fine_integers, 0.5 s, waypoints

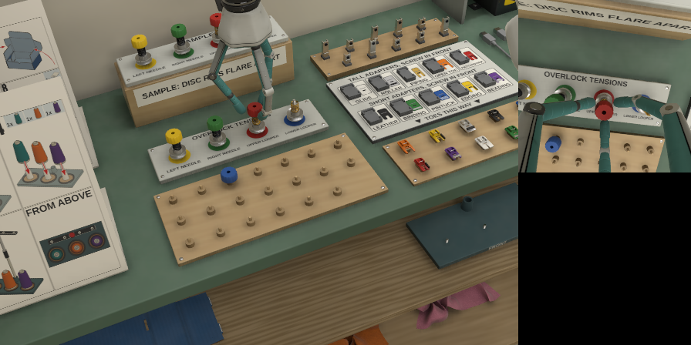R 245 -732 57, 0 0 -100, -97 25 1, 32, tips 0 -22 199, 19 11 199, -19 11 199. Base. Camera 368 112 732, -10 -71 -70, -97 22 -9
24490,-73218,5681,19227,-24823,-81,3174,0,-2237,19945,1919,1088,19936,-1921,1148,19948,0,0,0

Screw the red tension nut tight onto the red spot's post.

24471,-73205,5691,30137,-8868,-56,3154,0,-2242,19941,1933,1087,19931,-1845,1146,19926,4,8,2
